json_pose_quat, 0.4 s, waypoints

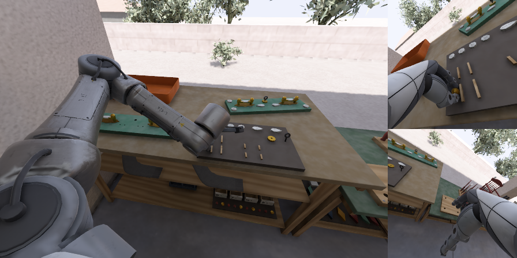R 501 -452 254, 0 0 -100, 100 0 0, 104, tips 9 -10 133, 25 112 135, 7 113 135, -11 113 131. L 549 216 32, 0 1 -100, -81 -58 0, 12, tips 16 -35 134, 26 -65 136, 6 -62 135, -11 -43 66. Base. Head 29 39. Camera 129 41 482, 68 38 -63, 49 -87 0
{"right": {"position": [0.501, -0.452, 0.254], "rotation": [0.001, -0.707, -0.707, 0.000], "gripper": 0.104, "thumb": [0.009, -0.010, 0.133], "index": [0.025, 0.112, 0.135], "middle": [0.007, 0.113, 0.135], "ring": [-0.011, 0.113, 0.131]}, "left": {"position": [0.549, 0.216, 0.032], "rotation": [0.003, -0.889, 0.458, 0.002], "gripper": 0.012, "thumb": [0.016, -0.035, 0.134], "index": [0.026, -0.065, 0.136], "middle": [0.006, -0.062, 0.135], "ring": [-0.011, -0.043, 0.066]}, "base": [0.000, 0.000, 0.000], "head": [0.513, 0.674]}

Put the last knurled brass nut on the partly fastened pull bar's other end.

{"left": {"position": [0.549, 0.216, 0.045], "rotation": [0.002, -0.889, 0.459, 0.003], "gripper": 0.000, "thumb": [0.017, -0.047, 0.131], "index": [0.024, -0.057, 0.133], "middle": [0.006, -0.058, 0.133], "ring": [-0.011, -0.045, 0.061]}, "head": [0.511, 0.675]}
